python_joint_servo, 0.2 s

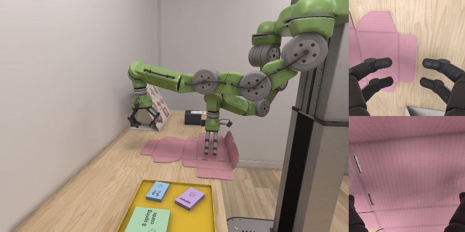R joints -35 -39 67 84 122 146 71, 330 -24 12, 0 0 -100, 9 100 0, 126, tips 19 -101 127, 18 101 130, -18 99 130, -18 -101 129. L joints -15 50 31 21 130 137 -36, 641 36 120, -10 0 -99, 99 -1 -10, 46, tips 18 31 131, 18 -31 130, -18 -31 130, -18 31 131. Torso joints 660. Base. Camera 405 917 418, 11 -96 -26, -99 -12 1
right.servo_j([-0.608, -0.680, 1.174, 1.458, 2.123, 2.546, 1.248])
right.gripper.move(0.126)
right.move_thumb(0.019, -0.101, 0.127)
right.move_index(0.018, 0.101, 0.130)
right.move_middle(-0.018, 0.099, 0.130)
right.move_ring(-0.018, -0.101, 0.129)
left.servo_j([-0.270, 0.865, 0.544, 0.364, 2.269, 2.383, -0.636])
left.gripper.move(0.046)
left.move_thumb(0.018, 0.031, 0.131)
left.move_index(0.018, -0.031, 0.130)
left.move_middle(-0.018, -0.031, 0.130)
left.move_ring(-0.018, 0.031, 0.131)
torso.move(0.660)
base.move(0.000, 0.000, 0.000)

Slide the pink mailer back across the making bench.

right.servo_j([-0.636, -0.728, 1.181, 1.497, 2.121, 2.545, 1.225])
right.move_thumb(0.018, -0.101, 0.127)
right.move_index(0.018, 0.102, 0.129)
right.move_middle(-0.018, 0.102, 0.129)
right.move_ring(-0.018, -0.102, 0.129)
left.servo_j([-0.271, 0.869, 0.535, 0.366, 2.273, 2.377, -0.630])
left.move_middle(-0.018, -0.030, 0.131)
left.move_ring(-0.018, 0.030, 0.130)
